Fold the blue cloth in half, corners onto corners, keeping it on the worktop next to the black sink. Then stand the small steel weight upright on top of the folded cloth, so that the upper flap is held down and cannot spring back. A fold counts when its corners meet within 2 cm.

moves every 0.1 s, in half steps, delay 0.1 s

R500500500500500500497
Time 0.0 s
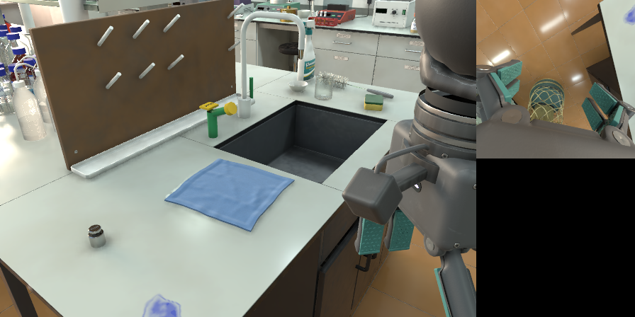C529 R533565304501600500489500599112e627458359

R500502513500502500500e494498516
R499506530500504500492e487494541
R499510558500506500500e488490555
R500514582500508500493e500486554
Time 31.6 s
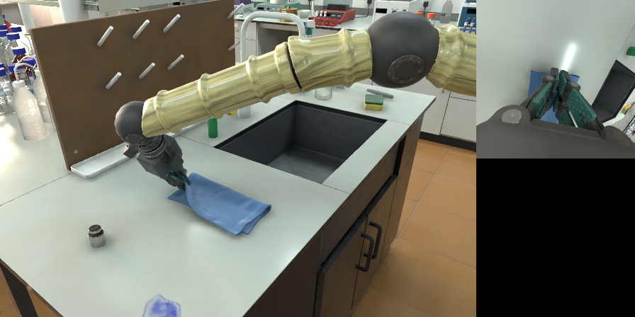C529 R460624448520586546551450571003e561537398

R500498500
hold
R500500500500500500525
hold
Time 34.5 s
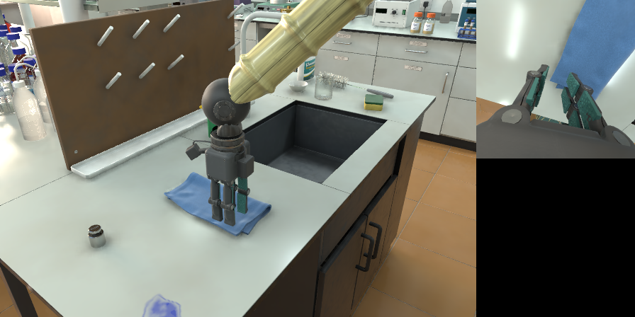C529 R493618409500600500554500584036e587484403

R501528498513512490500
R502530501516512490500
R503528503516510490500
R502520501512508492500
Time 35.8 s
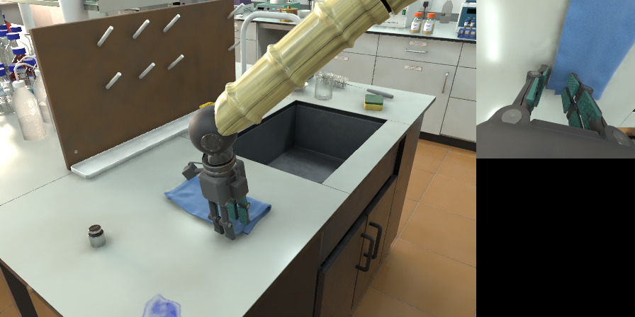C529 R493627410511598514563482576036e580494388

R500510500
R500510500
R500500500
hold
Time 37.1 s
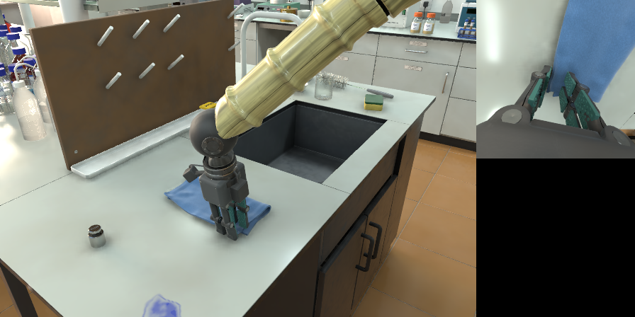C529 R494628410512598514563482576022e579495388

R505502507
R506504505500500500494
R508504506
R506502505500500500495
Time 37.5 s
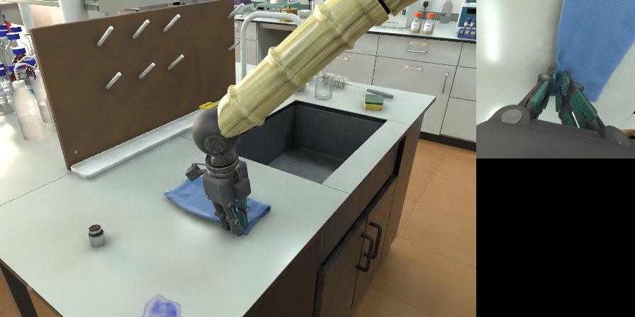C529 R495628412511598514563482576008e580494389

R505504504
hold
R502504501
hold
hold
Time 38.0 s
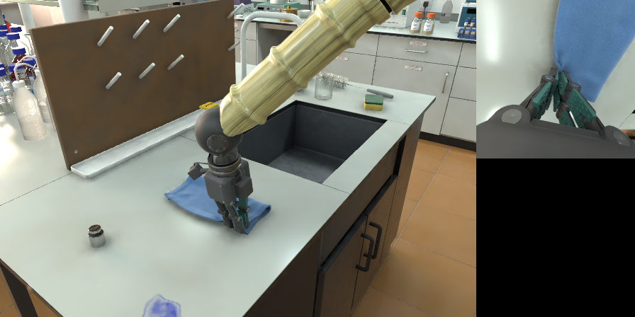C529 R496628413511598514563482576005e580494390

hold
R505488504501498498500
R509476508503496497500
R511464512503496497500
R514460514505496497500
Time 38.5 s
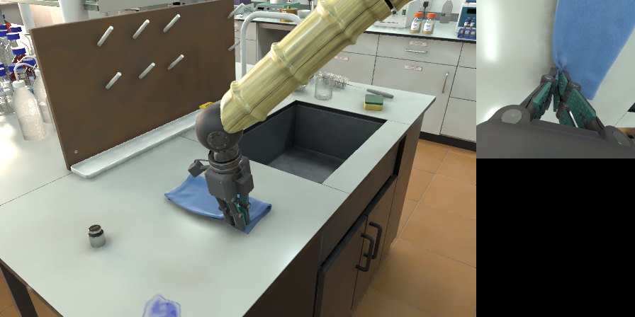C529 R497626414512598515562481576005e581492390

R516462518505494497500
R519466521505494497500
R519470524504496495500
R518478520504496495500
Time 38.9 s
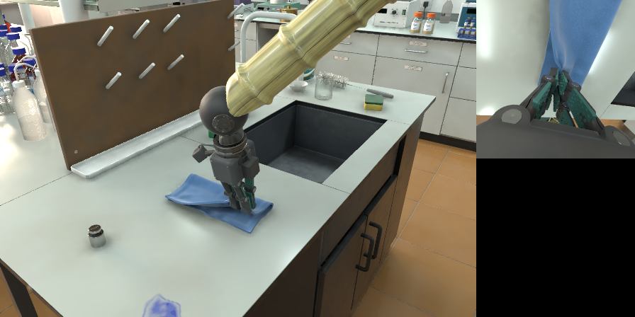C529 R500618417513597519558477578005e585487389

R510488510
R503496503
hold
hold
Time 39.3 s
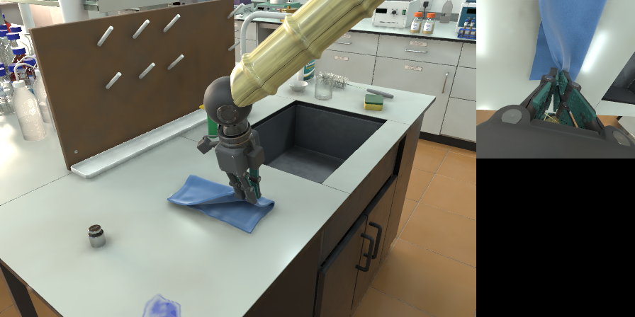C529 R502615420515597520557475578005e587485389

R499510492501498498500
R497518485
R497526482503498500500
R496526483503498500500
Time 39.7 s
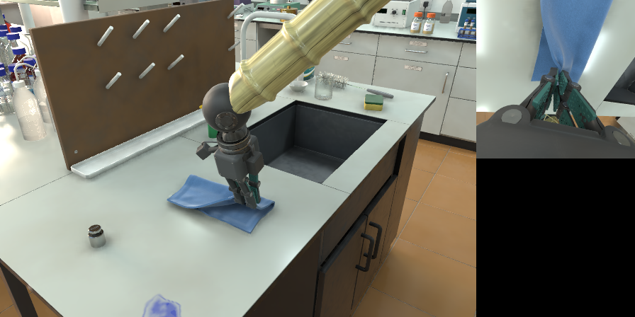C529 R502617419516597521556474579005e586486388

R497528485504496498500
R497528485
R500528487501496498500
R499524492
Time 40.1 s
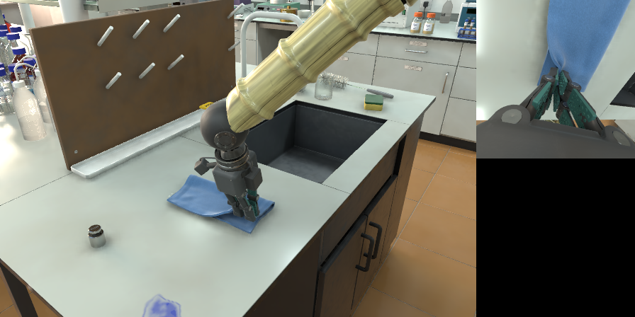C529 R501624415516596524554471579005e583490384

R501514496
hold
hold
R500498500
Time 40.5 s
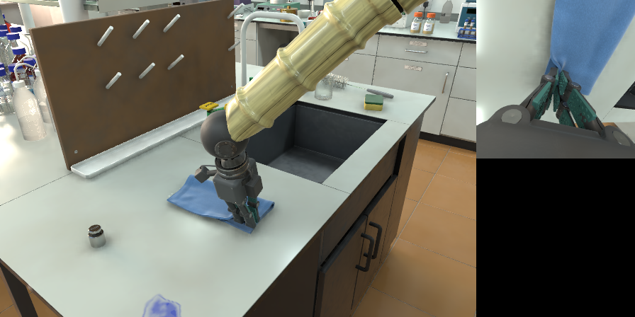C529 R501626414516596524553471580005e582492384

R500500500503500500500
R500500500503500500523
hold
hold
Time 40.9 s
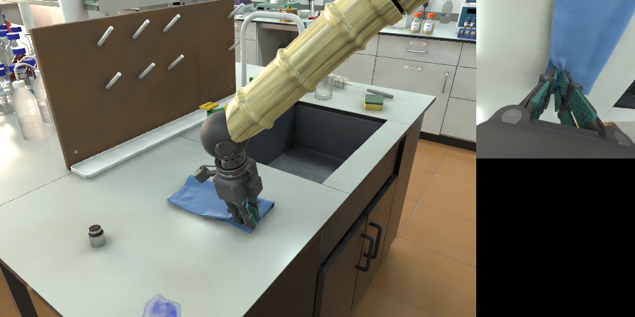C529 R501626414516596525553470579016e582492383

hold
R498496499
R497482495
R492462491
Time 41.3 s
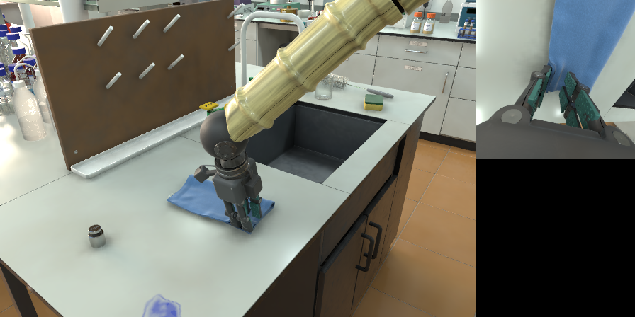C529 R501626414516595525553470579028e582492383

R477440494497500500500
R459432503495500503505
R436452525493502505500
R416478545492502506505
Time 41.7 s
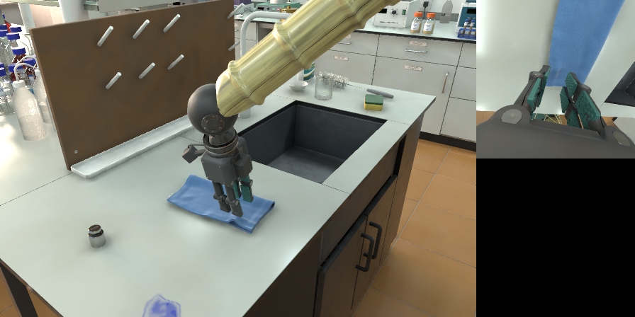C529 R494613414515596522554473580033e584489384

R407496556491500505500
R408502559491500505500
R411502559491502508500
R411504559491502508500
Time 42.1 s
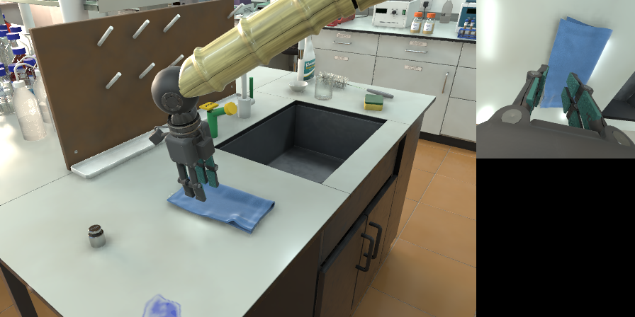C529 R475612426512598516555481581036e576500397

R415508557491500508500
R423518550494500508500
R446524534495500506500
R470528517
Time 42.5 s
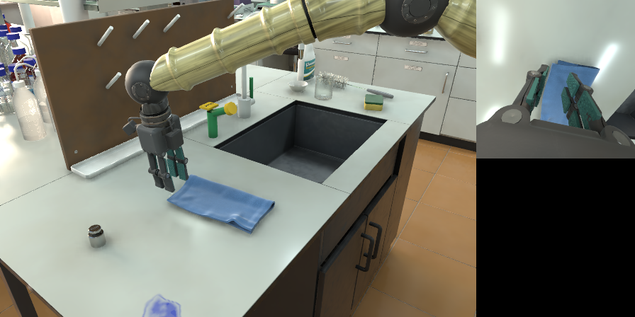C529 R457614437507599510556488582036e567518409

R489518507
hold
hold
hold
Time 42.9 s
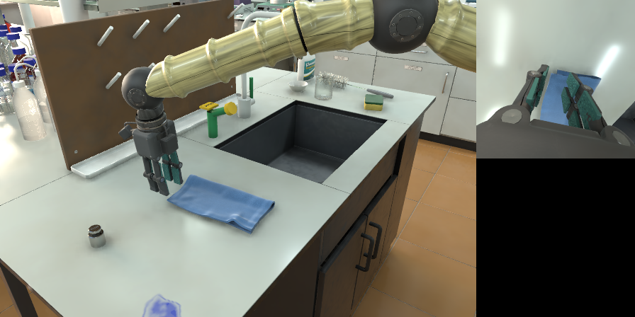C529 R455618438506599509556489582036e565526412

R500498500
R500502500
R502516501
R500530503500502500500
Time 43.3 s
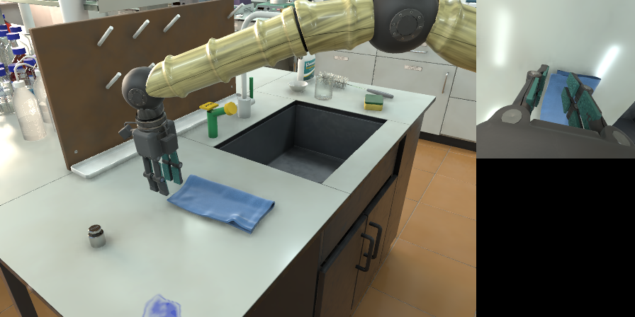C529 R455618438506599509556489582036e565525412

R499536504
R499534504499500502500
R500520503
hold
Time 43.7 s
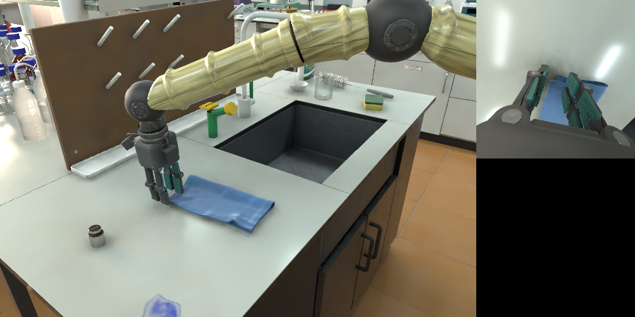C529 R455626440506599509557489582036e564529413

hold
hold
R501500498
R501504498
R501508498
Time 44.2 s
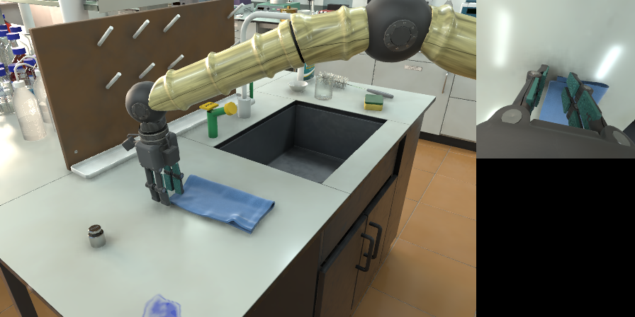C529 R455626439506599509557490582036e564529413

R501510498
R500510500
R500510500
R501510498
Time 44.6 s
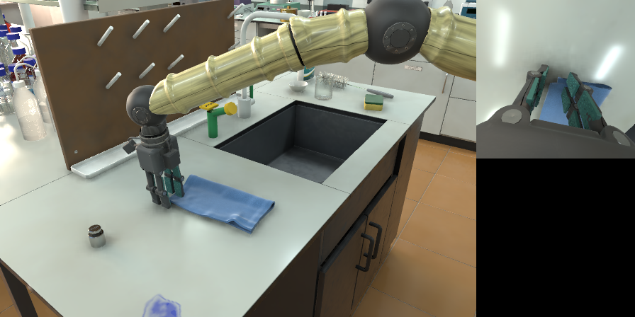C529 R455628439506599509557490582036e563531413

R501512498
R500498500
hold
hold
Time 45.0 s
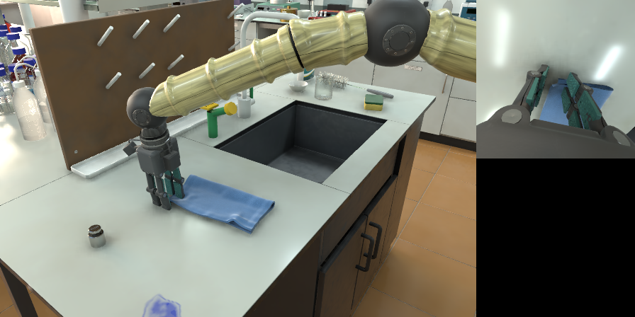C529 R455628439506599509557489582036e563531413

hold
hold
hold
R501500498500500500493
R502500501
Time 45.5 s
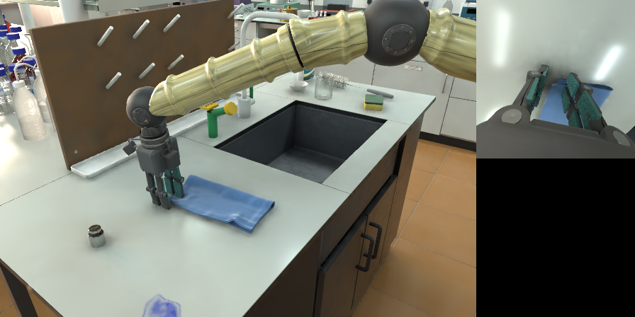C529 R455628439506599509557490582036e563531413

R505500504500500500486
R505500507
R505500507500500500492
R505502507
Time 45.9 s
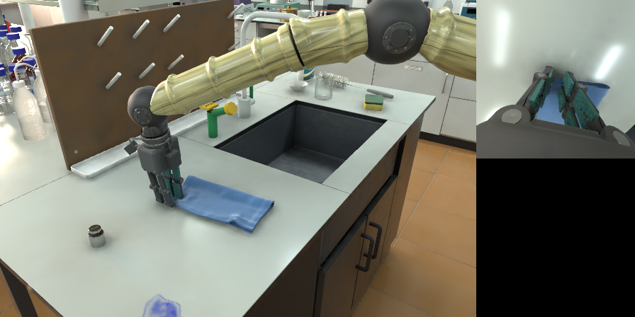C529 R456628440506599509557489582022e564530413

R505502507502500501496
R505502507
R503500505500500500495
R503502505
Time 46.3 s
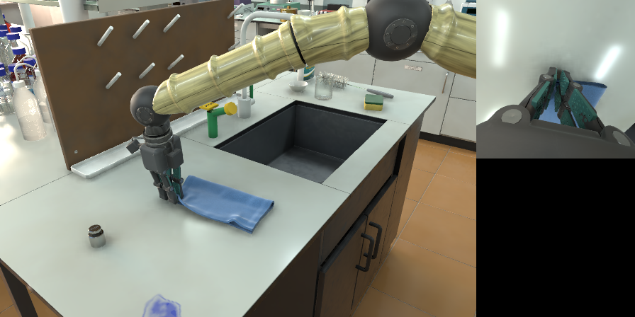C529 R457628442506599509557489581009e564529414

R503504503
hold
R502506501
hold
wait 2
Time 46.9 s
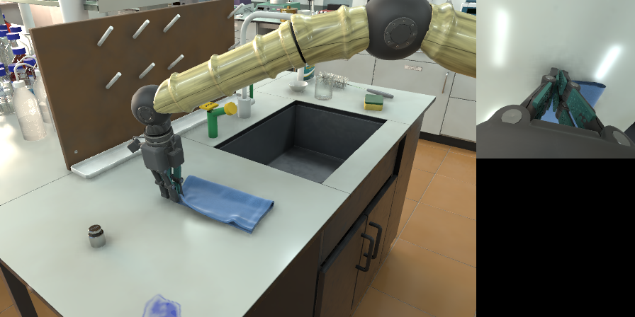C529 R457628442506599509557489582003e564529414

R505490504503500500500
R509480508505500497500
R512472510507498495490
R512468510507498495500
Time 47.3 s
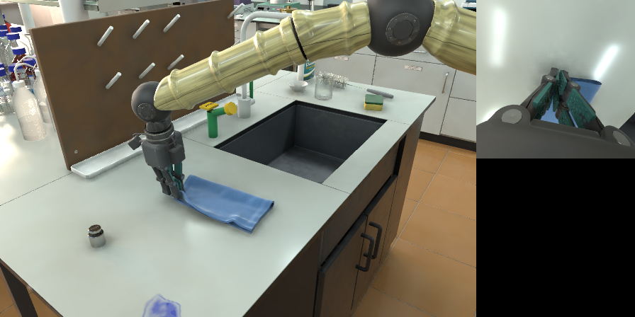C529 R458626443507599511557487581003e565527414

R514466511507498495500
R517468514508500494500
R517474514508500494500
R514480514507498495500
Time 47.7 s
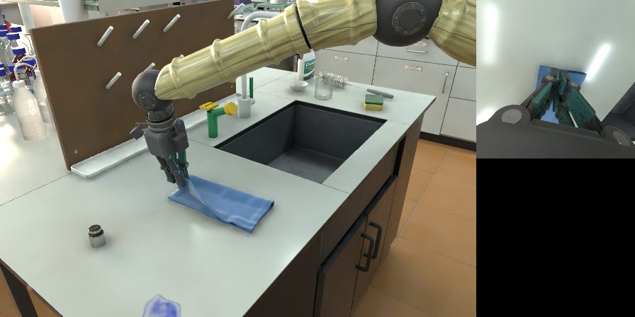C529 R461619446511598516555481581003e566523412

R509488508
R503494503503500500500
hold
hold
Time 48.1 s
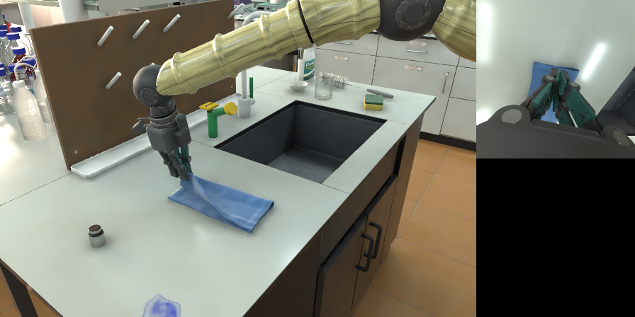C529 R463617448512598519554478581003e567520412

R501500498
hold
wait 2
R502498501
R504488501503500497500
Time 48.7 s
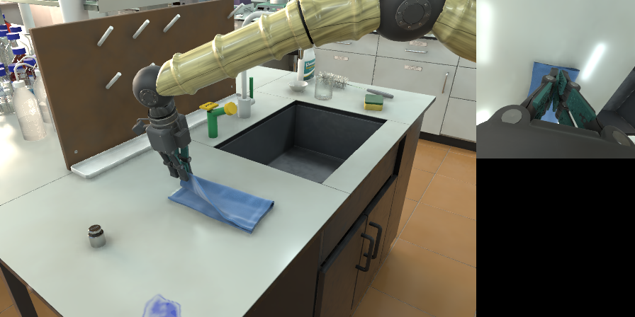C529 R463617448512598519554478581003e567521411

R509478502507500495500
R513472506508500494500
R516474508508500494500
R517478511507500495500
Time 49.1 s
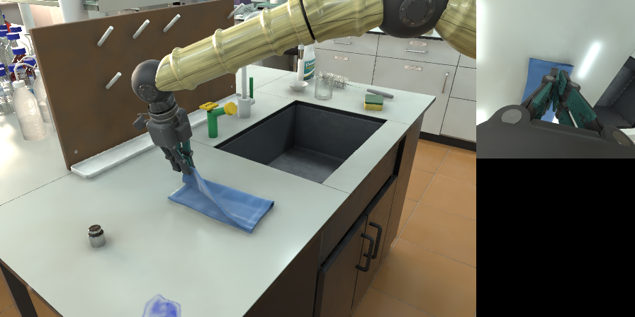C529 R465613449515596522554473580003e567519410

R514484511507500495500
R509488508
R503496503
hold
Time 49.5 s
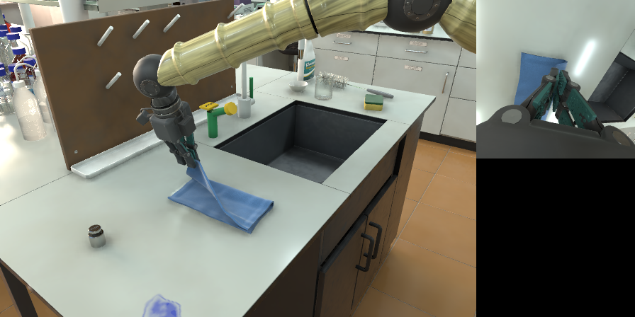C529 R467610451518595525553469579003e568516409

hold
hold
hold
hold
hold
